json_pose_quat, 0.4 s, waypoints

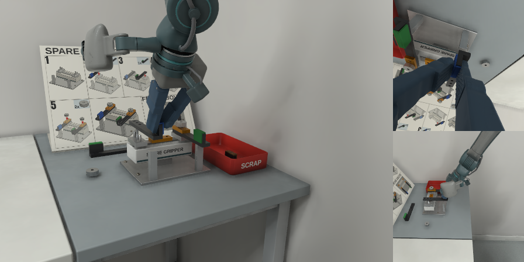R 562 -357 129, 50 7 -86, -15 99 0, 10. Base. Camera -23 -195 280, 89 -38 -26, -39 -92 3
{"arm": {"position": [0.562, -0.357, 0.129], "rotation": [0.263, -0.072, 0.962, 0.018], "gripper": 0.010}, "base": [0.000, 0.000, 0.000]}

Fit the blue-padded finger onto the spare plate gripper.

{"arm": {"position": [0.561, -0.357, 0.123], "rotation": [0.264, -0.071, 0.962, 0.018], "gripper": 0.000}}
